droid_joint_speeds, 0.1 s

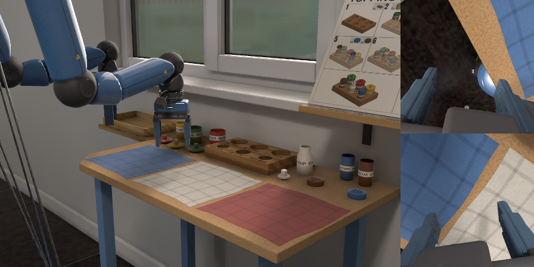R joints -6 7 93 0 -100 -34, 475 -174 78, 0 0 -100, 65 -76 0, 75. L joints -9 8 96 0 -103 -31, 478 150 98, 0 0 -100, -65 -76 0, 75. Torso joints 734. Base. Camera -384 -1199 447, 67 70 -25, 72 -69 -1

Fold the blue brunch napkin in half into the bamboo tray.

[-0.07, -0.04, -0.08, 0.00, 0.13, -0.50, 0.23, -0.18, 0.00, -0.18, 0.00, 0.17, -0.43, 0.23, 0.000, 0.000, 0.000, 0.00]
